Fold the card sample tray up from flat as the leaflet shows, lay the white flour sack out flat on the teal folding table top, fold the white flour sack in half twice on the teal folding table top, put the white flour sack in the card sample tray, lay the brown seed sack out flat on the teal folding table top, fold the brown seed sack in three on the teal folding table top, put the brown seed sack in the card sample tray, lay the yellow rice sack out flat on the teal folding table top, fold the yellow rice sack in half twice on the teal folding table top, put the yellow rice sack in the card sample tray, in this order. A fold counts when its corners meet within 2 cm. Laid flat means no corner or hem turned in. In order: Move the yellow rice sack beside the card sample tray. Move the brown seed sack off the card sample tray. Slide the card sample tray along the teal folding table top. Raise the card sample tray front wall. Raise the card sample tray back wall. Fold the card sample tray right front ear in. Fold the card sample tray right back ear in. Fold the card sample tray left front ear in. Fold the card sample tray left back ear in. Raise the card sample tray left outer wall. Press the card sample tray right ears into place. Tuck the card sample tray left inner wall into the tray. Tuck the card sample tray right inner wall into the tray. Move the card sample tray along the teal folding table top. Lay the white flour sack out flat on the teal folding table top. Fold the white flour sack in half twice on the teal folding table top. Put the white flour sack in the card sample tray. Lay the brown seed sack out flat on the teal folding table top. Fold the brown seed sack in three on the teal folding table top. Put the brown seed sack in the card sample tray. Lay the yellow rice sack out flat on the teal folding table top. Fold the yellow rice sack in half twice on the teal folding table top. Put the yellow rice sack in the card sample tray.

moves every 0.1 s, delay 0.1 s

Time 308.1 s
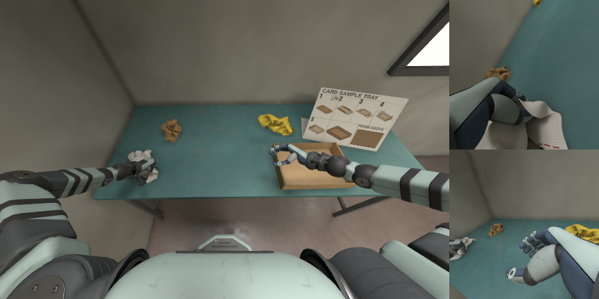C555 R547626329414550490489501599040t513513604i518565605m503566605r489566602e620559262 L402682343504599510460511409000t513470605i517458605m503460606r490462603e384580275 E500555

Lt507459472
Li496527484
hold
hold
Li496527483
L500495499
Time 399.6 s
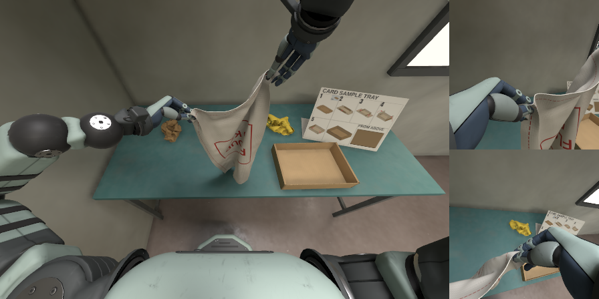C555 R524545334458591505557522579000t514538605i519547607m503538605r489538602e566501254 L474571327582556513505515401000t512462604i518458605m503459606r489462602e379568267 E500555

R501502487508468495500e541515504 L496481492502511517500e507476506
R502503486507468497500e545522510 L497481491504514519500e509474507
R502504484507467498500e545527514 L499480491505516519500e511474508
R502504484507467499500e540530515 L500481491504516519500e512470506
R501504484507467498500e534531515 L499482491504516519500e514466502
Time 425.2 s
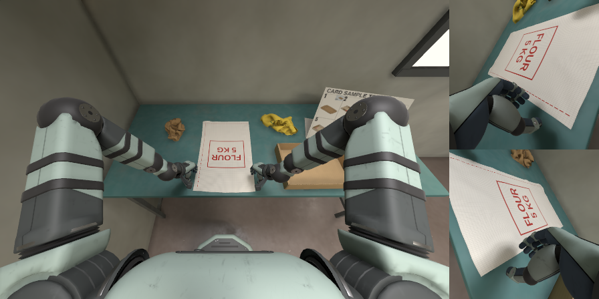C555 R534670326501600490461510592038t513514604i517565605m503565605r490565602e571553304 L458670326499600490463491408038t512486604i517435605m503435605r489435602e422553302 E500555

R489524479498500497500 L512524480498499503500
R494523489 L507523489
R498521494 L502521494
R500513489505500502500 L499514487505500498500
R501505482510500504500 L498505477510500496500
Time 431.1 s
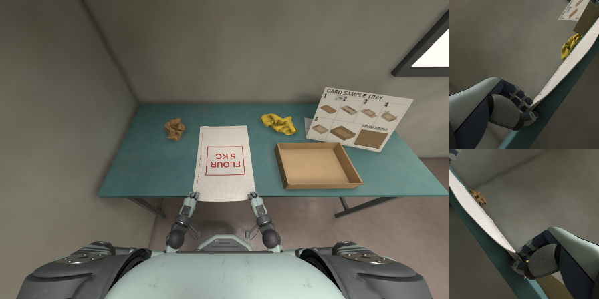C555 R529684310484564575475424559001t513527604i518539605m503540605r489538603e590634248 L463685308514564576477577440003t513471603i518453604m503459605r489460603e405634245 E500555

Rm501487492 Lt505467479i497519490m500512493r500501500
Lt504466478
Rt506542473m501485492 Li497521489m500513493r500502500
Lt505466477i497523488m501514493
hold
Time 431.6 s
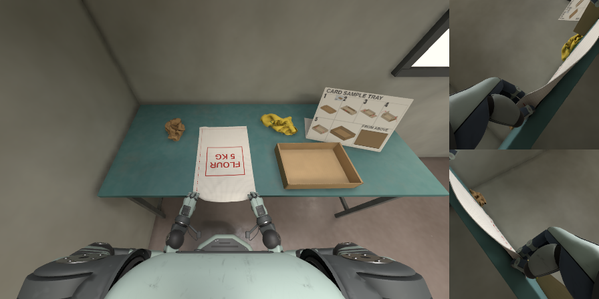C555 R529684309484564575475424559000t513528604i518539605m503541605r489538603e590634247 L463684308514564576477577440000t515464602i519454604m504461604r489461603e405634245 E500555

Rt506543473m502485491 L500500500t504467477i498524487m501513493
Lt504466477i498525486
Li498526486
Rm502484491
Li498528485
Lt504466476
Li498528484
hold
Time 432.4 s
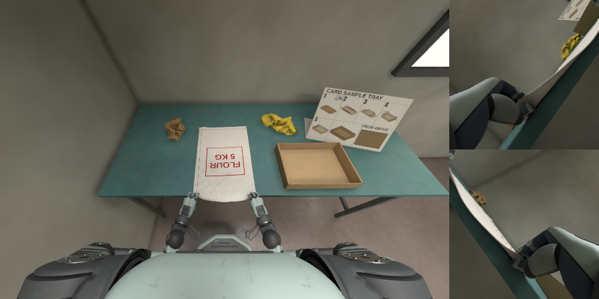C555 R530684309484564575475424559000t513528604i518539605m503540606r489538603e590634247 L463684308514564576477577440000t515462602i518453606m504462605r489462603e405634245 E500555

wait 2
R500486515500498500500e510493504 L500486515499502500500e489491504
R500472531499496500500e519484513 L500472530498504501500e479482513
R500465540499496500500e520479525 L499466537498505501500
R499467538497496499500t505539479i496479487m501488492 L499466538498504501500
R499466536496497499500t503532485i497483491m501490494 L499466536496503501500
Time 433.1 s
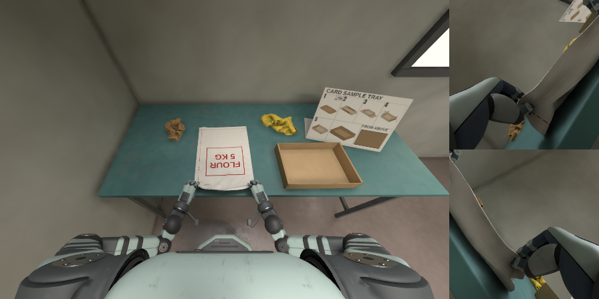C555 R529673322481566573472425560000t514527604i518539604m504539606r489538603e596629253 L463673321518566573473575439000t515461602i518453606m504464605r489462603e398627250 E500555

R499466534495498498500t502525491i498487494m501492496 L500466534494502501500
R500466534493498498500 L500465534493501501500
R500466535492499498500e512475521 L500466535493501502500
R499466536492499498500t503530487i498485492m503491495e509476520 L500466535492501502500
R498469533493499498500t503534484i497482491m503490494 L500468532493500502500
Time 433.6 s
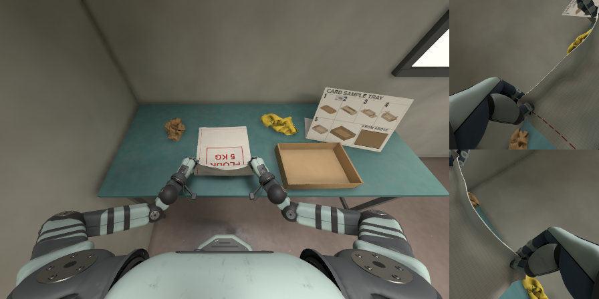C555 R528655342482575564468434568000t513527605i517539604m502539606r489538603e604615266 L463655340517575564469566431000t515461602i518453606m504464605r489462603e390614262 E500555

R500480519495500499500t504537480i497480488m503489493 L499480519496500501500
R500492505t503531486i497483491m503491494 L500492506
Rt502525490i498487494m502492496
hold
hold
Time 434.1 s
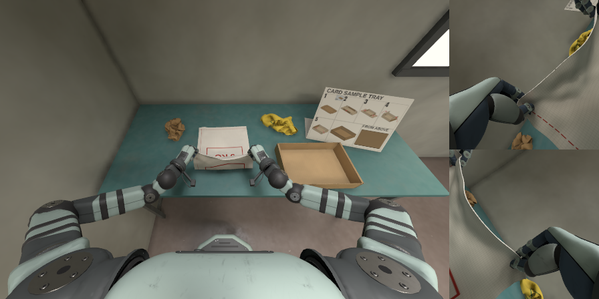C555 R528648349483579559467439572000t513527605i518540605m502539606r489538603e606608271 L462648347516578560469562428000t516461602i518453606m504464604r489462603e388606267 E500555

hold
L500501500
L500501500
L500501500
hold
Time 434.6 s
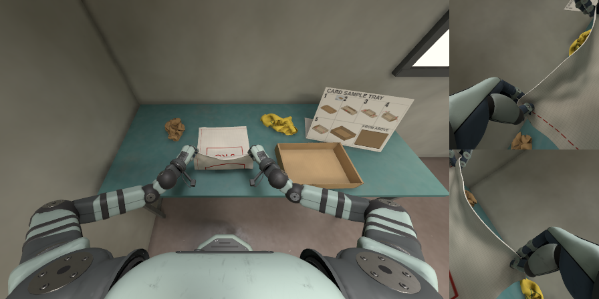C555 R528648349482579559467439572000t513527605i517539605m502539606r489538603e606609271 L462649348516578560469562428000t516461602i518453606m504464604r489462603e388607267 E500555

hold
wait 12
B501500500
B507500500
B518500500
B529500500
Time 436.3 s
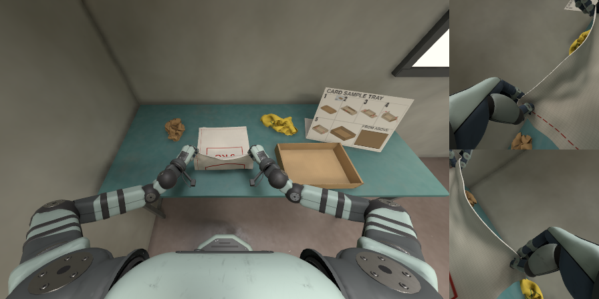C555 R528648350482579559467438572000t513527605i517539605m502539606r489538603e606609272 L462649348516578560469562428000t516461602i518453606m504464604r489462603e388607268 E500555

B539500500
B545500500
B548500500
B548500500
B544500500
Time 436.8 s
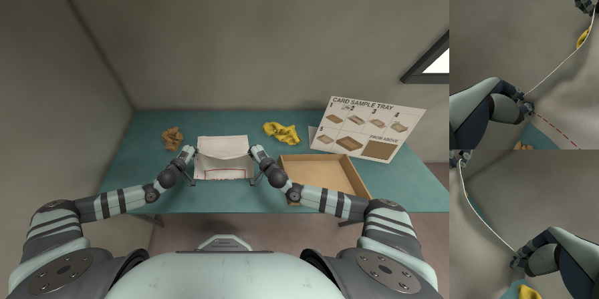C555 R528648349482579559467439572000t513527605i517539605m502539606r489538603e605609271 L462649348516578560469562428000t516461602i518453606m504464604r489462603e388607267 E500555

B537500500
B528500500
B517500500
hold
hold
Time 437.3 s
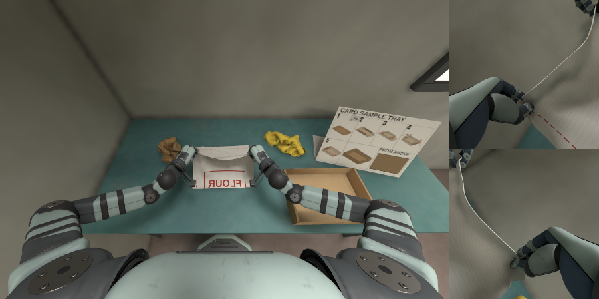C555 R528648348482579559467439572000t513527605i517539605m502539606r489538603e606608269 L462649347516579560469562428000t516461602i518453606m504464604r489462603e388606265 E500555

hold
hold
hold
hold
hold
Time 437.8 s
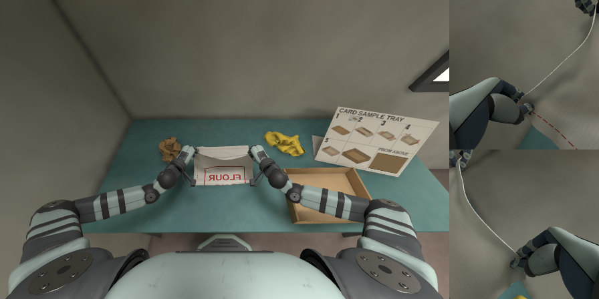C555 R528648350483579559467439572000t513527605i517539605m502539606r489538603e606609271 L462649348516578560469562428000t516461602i518453606m504464604r489462603e388607267 E500555

hold
hold
hold
hold
R498508510489503500500 L501508510489497500500
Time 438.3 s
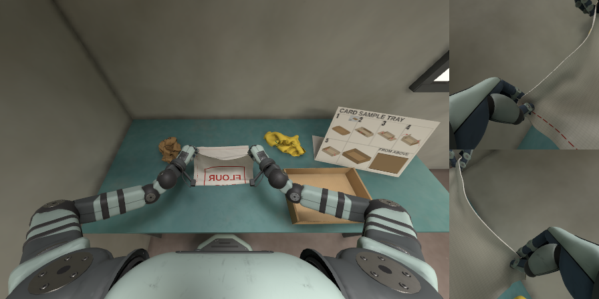C555 R528648349482579559467439572000t513527605i517539605m502539606r489538603e606609271 L462649348516578560469562428000t516461602i518453606m504464604r489462603e388607267 E500555

R497517520478506501500 L502516520478494499500
R498520526474508500500t502528489i498486493m502492495e486491527 L500519525474492499500
R499520526474508500500t503532485i498483491m502491494e479495529 L499519524474492499500
R500519525474508500500t504535482i497481489m502489493e471497532 L498519523474492500500
R500519523474508500500t504539478i497479487m500487492e463498533 L498519522474492500500
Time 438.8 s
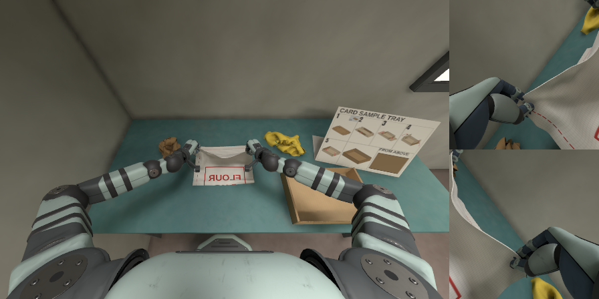C555 R528657359486595530477468592000t514527605i518539605m505539606r489538603e599605282 L462658357513594530479532408000t516460601i518453606m504465604r489462603e393602277 E500555

R500520522474508500500t505542474i496477485m501486491e456496534 L499520522473492500500e541499535
R500520521476507500500t506544470i496475483m502485490e453493533 L499520520475492500500
R500519519482506500500i496475484e457494526 L500519517482494499500t503470478
R500518516489505500500t506544471 L500518515489496499500
R500518514492504501500 L499518514492496500500
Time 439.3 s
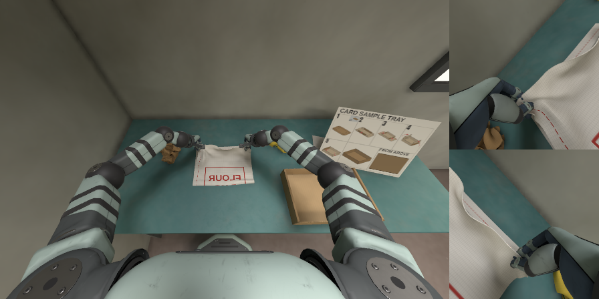C555 R527668369486598488491511599000t513528605i518539605m503539606r489538603e578603297 L461669367514598489493489401000t516459601i518452606m504467602r489462603e413601293 E500555

R501517513493503501500 L499516513493496500500
R501512511495503500500t505539478i496478487m502488493 L499513510495497500500
R501508507497502500500t505538479i497479488 L499509507497498500500
R502499512501502500500t504537480e471494507 L500508504498499500500
R505493520503503500500t503531486i497484492m502490495e466493505 L501508504497499500500
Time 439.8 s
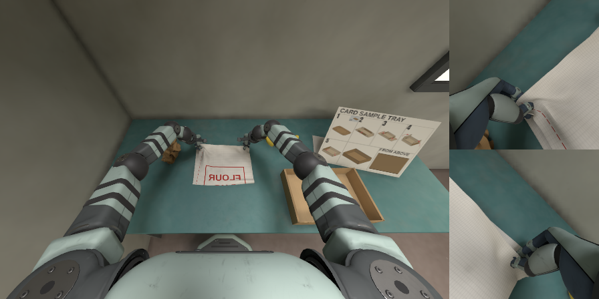C555 R527676376484596477497523597000t513528605i518539604m503539606r489538603e560600303 L461677374517596477499477403000t516459601i518452606m504468602r489462603e429600300 E500555

R503503507498503500500t502526489i498487493m502492495e464493503 L500505503497498500500
R499516487493501499500t503528488i498486493e475495502 L499501500e534493504
R499509487t503533485i497484491m503490494e489497500 Le516496501
Rt503529487i497485492m503491495
R500498495500500500500t502525490i498487494m502493496
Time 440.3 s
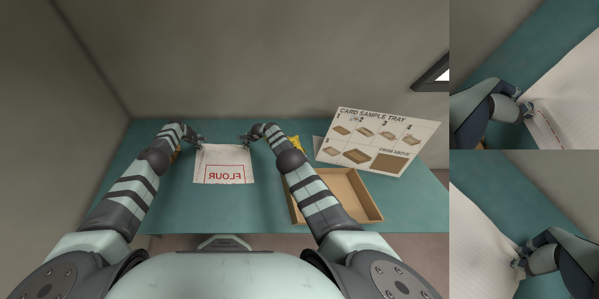C555 R527679379483595474499526597000t513528605i518539605m502539606r489538603e547597304 L461680376517595474501474404000t516459601i518452606m504468602r489462603e445597303 E500555

R500498496
hold
hold
L500498496
hold
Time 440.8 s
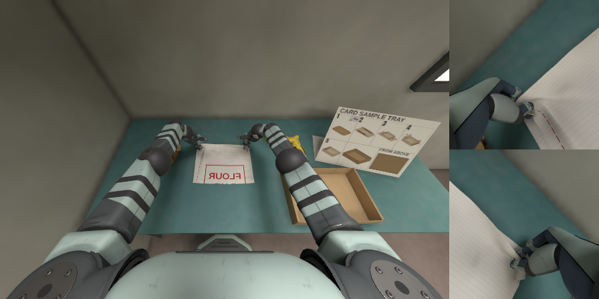C555 R527679379483595474499526596000t513527605i518539604m502539606r489538603e547597304 L461680376517595474501474404000t516459601i518452606m504468602r489462603e446597303 E500555

Rt502524490i498489494m502494496r500501500 Lt503472480i498528485m501505496r500499500
Rt501512495i500500499m501503499r499508501 L500497496t500487492i499515493m499493501r499492501
Rt500494499i500518502m500519501r498521501 Lt497514503i500493499m499478504r498476502
Rt499483500i500527501m499528501r500527500 Lt497530504i500481499m499469504r499474501
Rt499480500m501522499r500519500 Lt496534504i499480499m500468502r500480499
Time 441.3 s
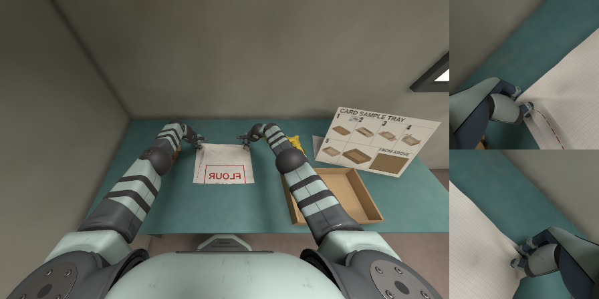C555 R527679379483595474499526596002t514530604i518544605m502545606r488547603e547597305 L461680376517595474501474403000t516459600i519450606m503461603r488452604e447596304 E500555

R500497495i499514499m502513498r502509499 Lt498523501i499486499m501481500r502490498
Rt500495500r501505499 Lt499508500i500495500m500492500
Lm500499500r501498499
Lt500499500i500501500
Li500501500
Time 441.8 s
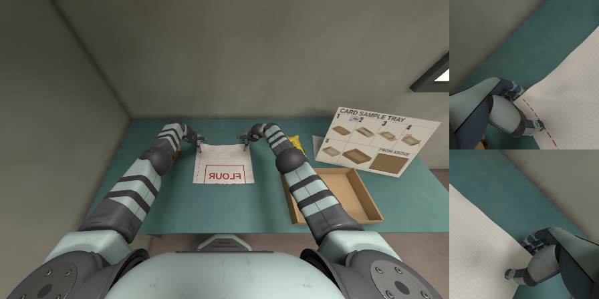C555 R527679379483595474499526596045t512510605i518568605m504568605r489567602e547597305 L461680376517595474501474403047t512490605i518431605m503431605r490432602e447596304 E500555

Le496501500
hold
L500497495
R500497496
R501497496
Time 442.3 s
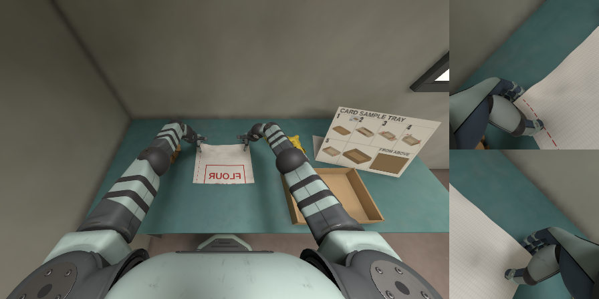C555 R527679379483595474499526596045t512511605i517568605m504569605r489568602e547597305 L461680376517595474501474404045t513490604i518432605m503432605r490432602e445597304 E500555

L500497495
R502495496e499497502 L497495495
R508490496501499500500e501493503 L490491496
R514485496e506492503 L484487496
R518484495500500500500e525498501 L482484496
